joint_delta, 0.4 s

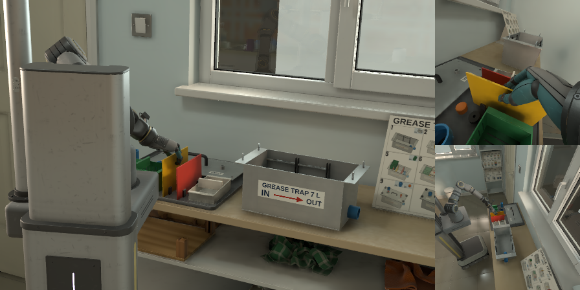R joints 130 -57 133 110 152 -28 -16, 510 -84 104, 54 -20 -82, -31 -95 3, 1, tips 13 32 105, 18 45 106, 3 45 106. Torso joints 576. Base. Camera -1311 -408 692, 96 10 -28, 11 -99 3

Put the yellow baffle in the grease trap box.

R492537487512491484483499t501510497i499496498m500495498
